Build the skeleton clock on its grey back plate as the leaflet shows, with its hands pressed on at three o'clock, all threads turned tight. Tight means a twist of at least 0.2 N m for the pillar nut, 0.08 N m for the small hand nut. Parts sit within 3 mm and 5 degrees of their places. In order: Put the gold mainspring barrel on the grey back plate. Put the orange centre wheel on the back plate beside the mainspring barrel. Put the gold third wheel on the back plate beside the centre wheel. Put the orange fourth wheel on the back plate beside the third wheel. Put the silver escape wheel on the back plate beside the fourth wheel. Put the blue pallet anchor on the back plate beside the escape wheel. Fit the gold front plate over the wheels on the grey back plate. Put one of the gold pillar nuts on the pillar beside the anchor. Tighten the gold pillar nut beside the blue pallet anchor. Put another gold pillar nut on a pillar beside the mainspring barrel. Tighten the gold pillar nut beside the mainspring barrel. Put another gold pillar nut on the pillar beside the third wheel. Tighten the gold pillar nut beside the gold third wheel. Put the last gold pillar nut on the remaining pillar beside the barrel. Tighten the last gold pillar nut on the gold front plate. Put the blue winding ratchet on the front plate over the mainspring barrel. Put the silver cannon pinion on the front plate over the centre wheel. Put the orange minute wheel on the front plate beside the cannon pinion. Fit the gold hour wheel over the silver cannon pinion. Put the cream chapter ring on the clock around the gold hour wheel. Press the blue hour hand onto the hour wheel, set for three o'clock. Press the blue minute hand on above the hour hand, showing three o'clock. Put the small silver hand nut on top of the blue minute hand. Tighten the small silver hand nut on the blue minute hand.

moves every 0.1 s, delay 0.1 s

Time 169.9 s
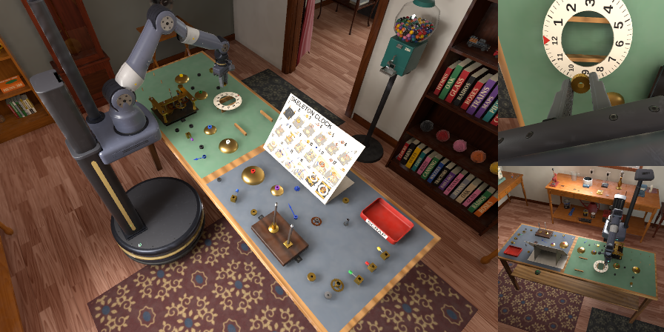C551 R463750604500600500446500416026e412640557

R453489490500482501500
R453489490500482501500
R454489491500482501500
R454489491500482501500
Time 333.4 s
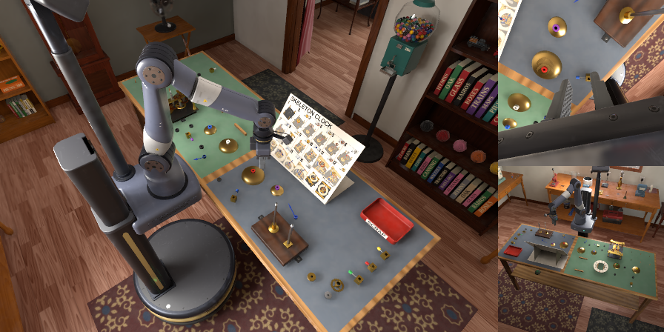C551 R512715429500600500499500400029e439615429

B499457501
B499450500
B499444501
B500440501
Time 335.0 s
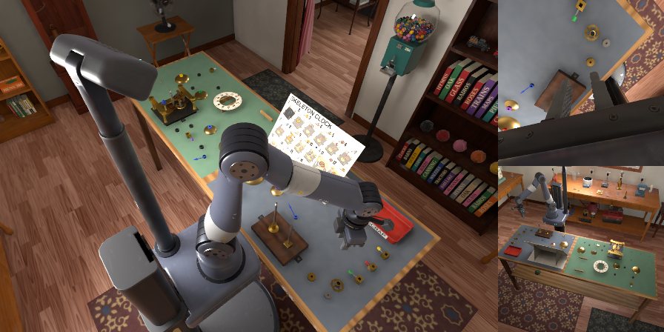C551 R570715349500600500500500400029e497615349

B500473500
B500482500
B500492500
hold
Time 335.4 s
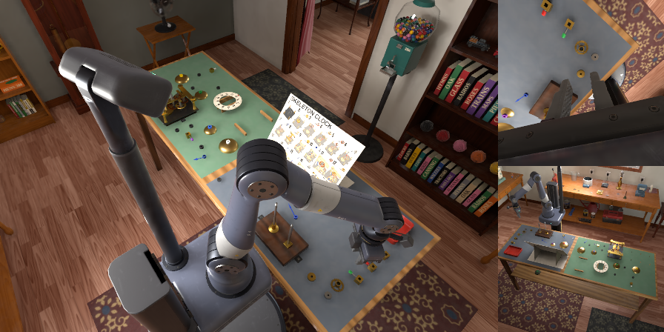C551 R578715339500600500500500400029e504615339

hold
hold
hold
R499514500
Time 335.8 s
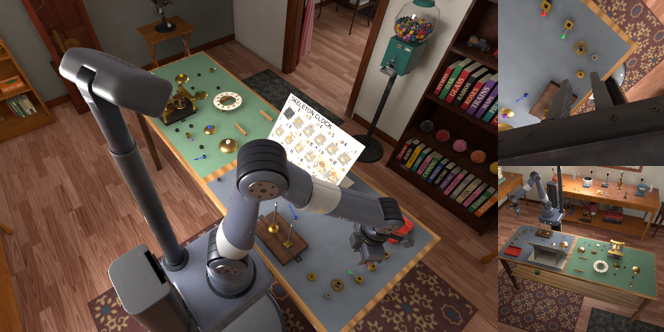C551 R577715339500600500500500400029e504615339

R499529500
R499542500
R499547500
R498550500
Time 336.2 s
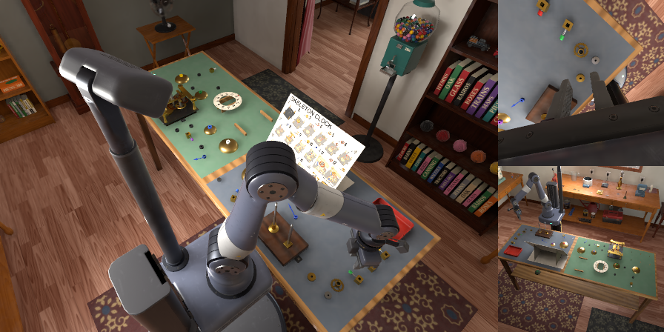C551 R577725339500600500500500400029e510616339

R498550500500501500500
R498549500
R499546500
R498537500
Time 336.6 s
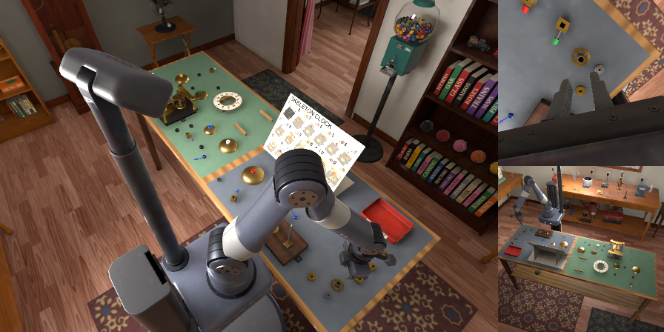C551 R577747339499600500499500400029e525622339

R499527500
R499514500
hold
R499501500
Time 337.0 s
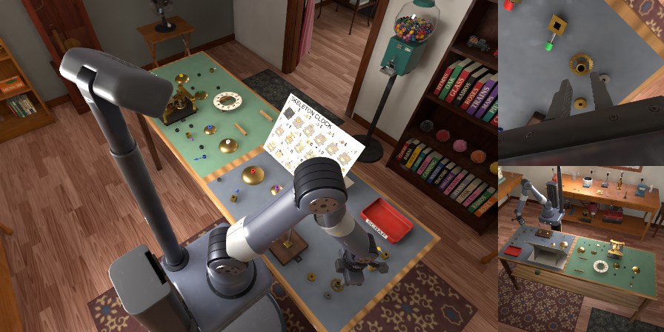C551 R576759339499600500499500400029e534628339

hold
R500503499
R499512499
R499521500
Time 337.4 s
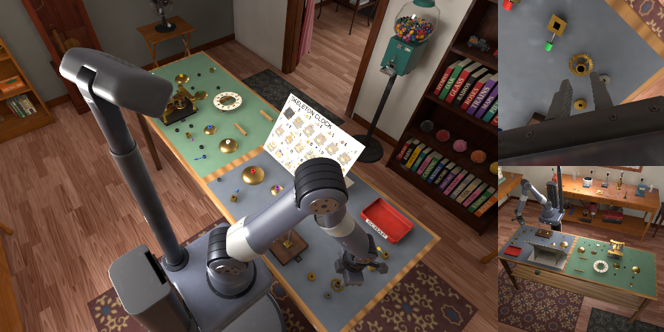C551 R576760339500600500499500400029e534628339

R499525500
R499525500500500499500
R499520500
R499516500
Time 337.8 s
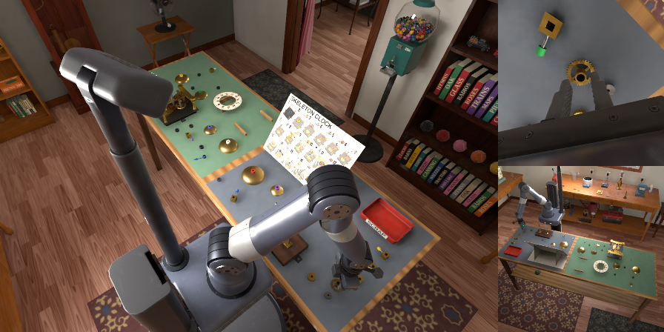C551 R576770339500600500499500400029e541634339

R500513500
R500513500
hold
R500503500
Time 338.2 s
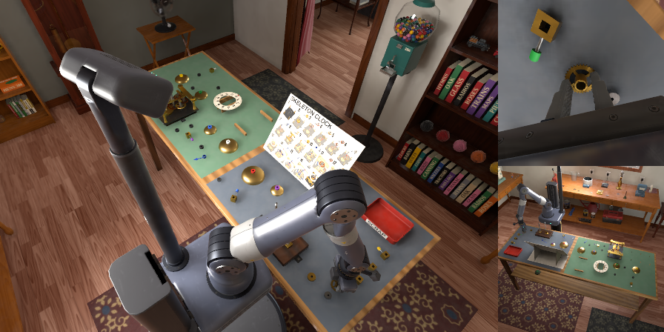C551 R576775339500600500499500400029e546638339

hold
R499501500500500500481
hold
hold
R500501499
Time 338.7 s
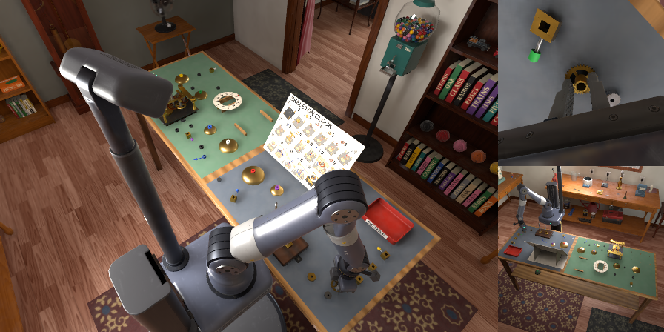C551 R576775339500600500499500400019e546638339

hold
hold
R499501500500501500493
hold
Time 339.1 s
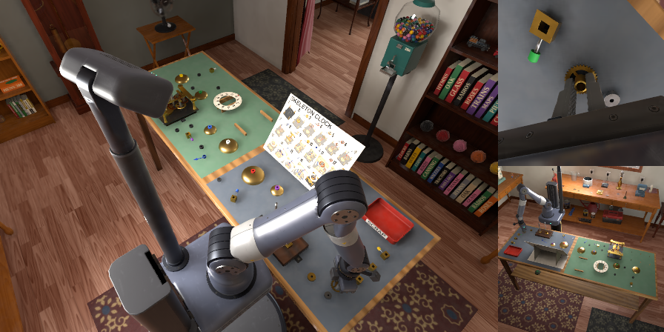C551 R576775339500600500499500400017e546638339

hold
R500501500
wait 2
R499488500
R499474501
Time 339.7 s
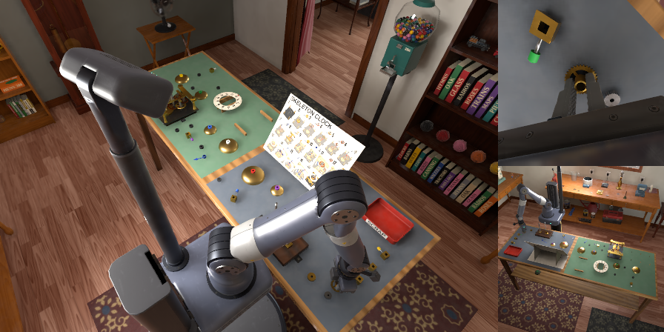C551 R576775339500600500499500400017e546638339

R496461504
R492454510500499500500
R485455521
R480461530500499500500
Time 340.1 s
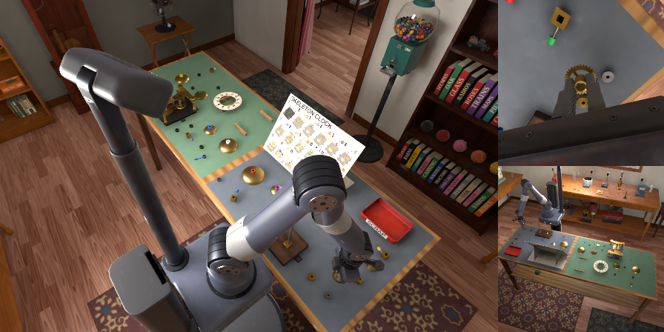C551 R574757342501600500499500400017e533627340

R477465534500498501500
R476466535
R476466536501499500500
R477466536501498500500
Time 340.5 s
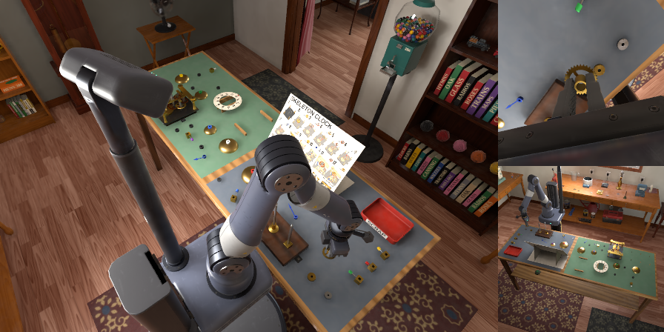C551 R564741357500600499501499400017e514618345

R477466536
R477467536
R475469538500499501500
R474473540500498501500
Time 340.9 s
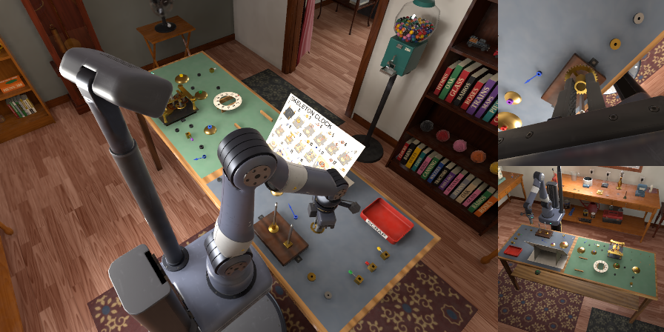C551 R554726373501600500503500400017e497614345

R473479542501498500500
R473483544501498500500
R471486546501498501500
R471490547501498501500
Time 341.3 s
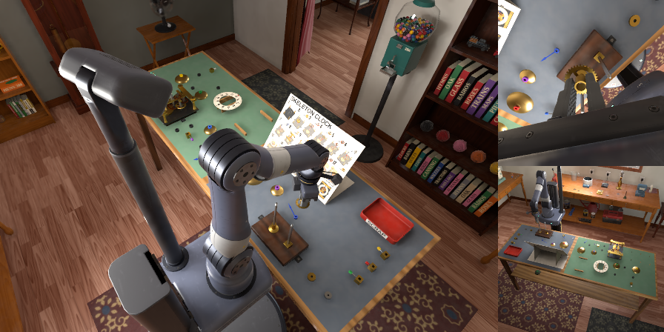C551 R542716391501600500506500400017e489613344

R471498546500498501500
R472506546500498500500
R471511547501498500500
R471514547
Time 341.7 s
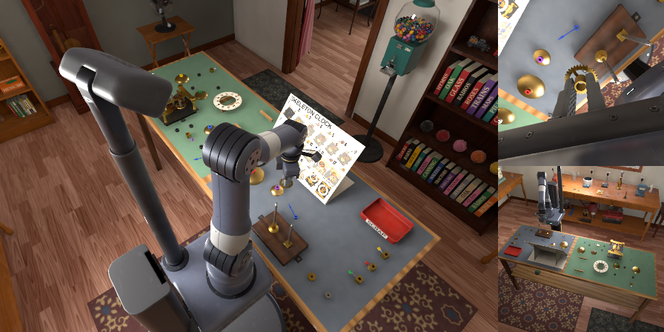C551 R529716411501600499509499400017e490613349

R471515547501498501500
R471514547
R470514548501498500500
R471514547501498500500
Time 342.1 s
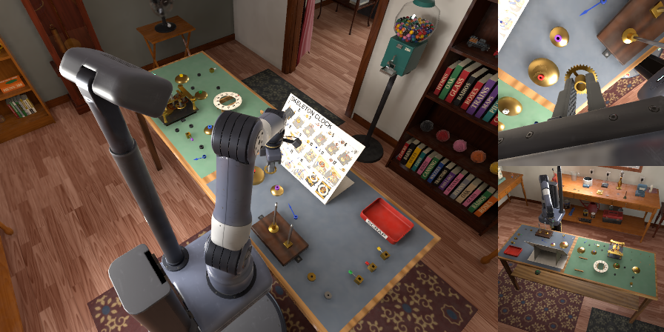C551 R516721431500600499512499401017e492616363

R471515547501498501500
R471514547501498501500
R471514546501498500500
R471514546500498500500
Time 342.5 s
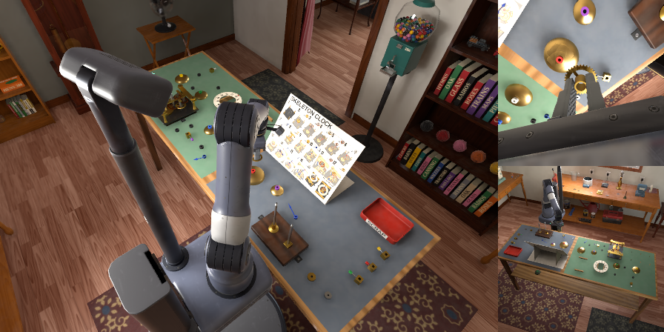C551 R503727451500600500515500401017e491622379

R472513544
R472513543501498501500
R477511535
R483508525501499500500
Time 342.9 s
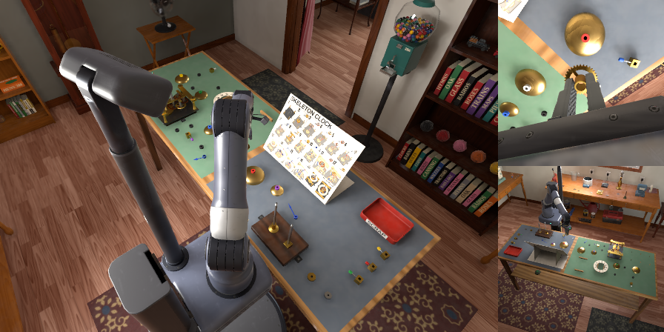C551 R491732470500600500518500402017e487631395

R491504513
hold
hold
hold
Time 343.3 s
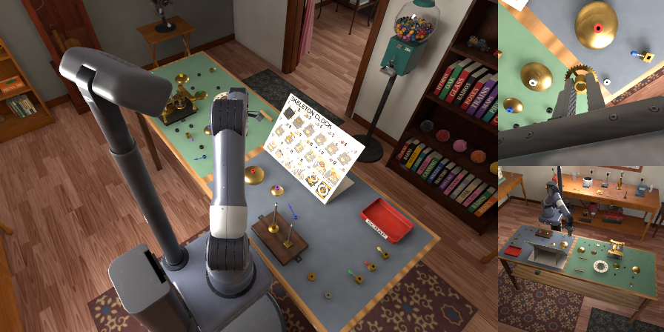C551 R488733475500600500518500402017e486636400

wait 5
B500502500
B499507500
R500500499 B499515500
B498523500
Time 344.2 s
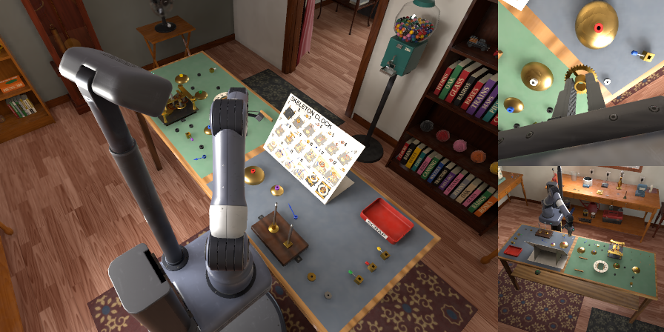C551 R487733476500600500518500402017e485636401

B497531500
B496538500
B495545500
B495550500
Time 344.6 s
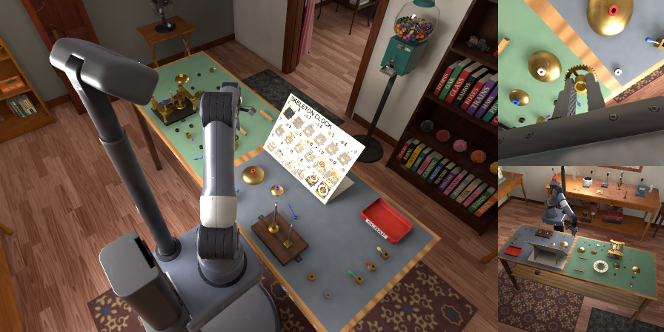C551 R479733485500600500518500402017e476636410

B495556500
B494561500
B494564500
B494567500
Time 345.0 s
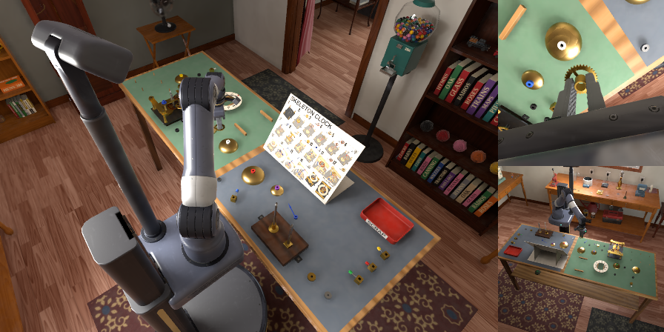C551 R463733503500600500518500402017e460636428

B493568501
B493571501
B493571500
B493571500
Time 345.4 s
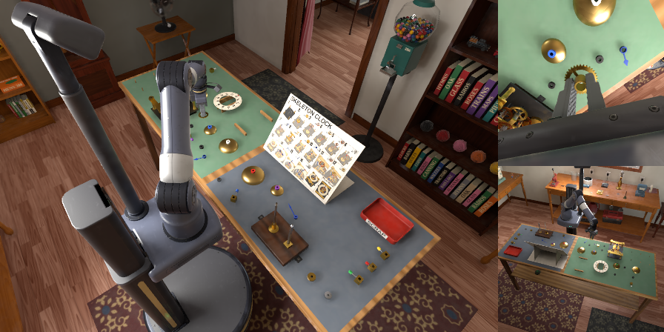C551 R442733525500600500518500402017e440636450

B493569500
B494567500
B494563500
B494560500
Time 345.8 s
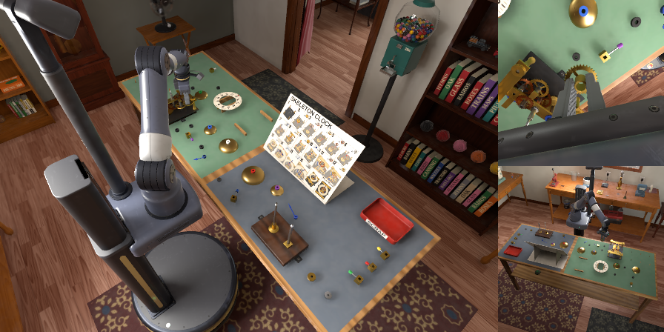C551 R422733548500600500518500402017e419635472

B495555500
B496548500
B496543500
B496537500
